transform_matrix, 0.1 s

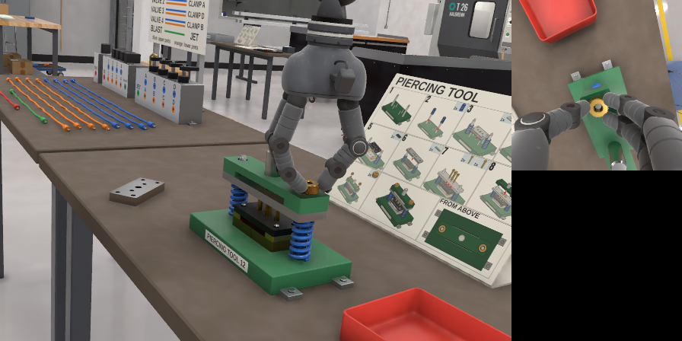R 816 -349 151, 0 0 -100, -97 26 0, 17, tips 0 -21 176, 15 18 177, -15 19 177. Base. Camera 427 -1002 360, 41 87 -27, 91 -40 10
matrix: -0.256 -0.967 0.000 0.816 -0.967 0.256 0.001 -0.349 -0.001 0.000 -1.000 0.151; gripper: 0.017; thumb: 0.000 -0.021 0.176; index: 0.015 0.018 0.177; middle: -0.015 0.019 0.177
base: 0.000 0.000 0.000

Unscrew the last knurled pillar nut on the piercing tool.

matrix: 0.193 -0.981 -0.002 0.816 -0.981 -0.193 0.007 -0.346 -0.008 0.000 -1.000 0.149; gripper: 0.002; thumb: 0.000 -0.013 0.173; index: 0.015 0.014 0.176; middle: -0.015 0.014 0.176
